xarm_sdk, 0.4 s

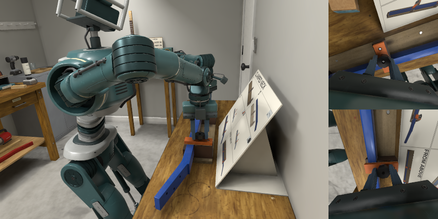R 421 -127 971, 0 0 -100, 99 11 0, 32. L 440 158 971, -1 0 -100, -59 -81 0, 32. Base. Camera 445 -837 1338, -19 92 -35, 98 17 -7
right.set_servo_cartesian([420.6, -127.0, 970.9, -179.9, 0.2, 96.3])
right.set_gripper_position(251)
left.set_servo_cartesian([439.7, 157.5, 971.0, 179.7, 0.5, -36.1])
left.set_gripper_position(250)
base.move(0.0, 0.0, 0.0)

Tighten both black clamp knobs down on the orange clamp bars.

right.set_servo_cartesian([422.1, -128.4, 970.9, -179.7, 0.7, 88.2])
right.set_gripper_position(7)
left.set_servo_cartesian([439.8, 157.9, 971.0, 179.8, 0.5, -44.3])
left.set_gripper_position(0)
